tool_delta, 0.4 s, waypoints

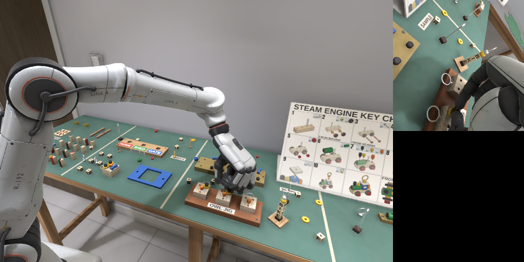R 116 477 510, -20 96 -19, 86 8 -50, 0, tips 24 51 156, 26 78 158, 9 64 90, -15 61 80, -31 59 72. Camera 530, 1 45 89, 100 -2 0

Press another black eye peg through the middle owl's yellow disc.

R501500512500500500500t503526485i505476485m500500500r500501500l501500500
